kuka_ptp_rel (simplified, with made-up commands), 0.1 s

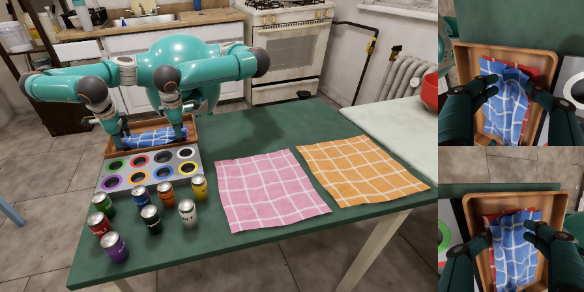R joints 123 79 -70 105 119 -107 -122, 451 -238 41, -35 0 -94, -94 -1 35, 42, tips 0 -30 145, 12 29 147, -12 29 147. L joints 137 35 -78 80 -59 98 78, 457 -52 43, -34 -1 -94, 94 1 -34, 41, tips 0 30 145, 12 -29 146, -12 -29 146. Torso joints 223. Base. Camera 1132 -19 480, -78 12 -61, 20 98 -6

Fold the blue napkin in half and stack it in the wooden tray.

R: PTP_REL {A1 0.34, A2 -0.49, A3 0.04, A4 -0.99, A5 -0.02, A6 -0.53, A7 -0.27}
R: GRIP(42.4)
L: PTP_REL {A1 0.23, A2 -0.08, A3 0.07, A4 -0.70, A5 0.10, A6 0.43, A7 -0.41}
L: GRIP(41.9)
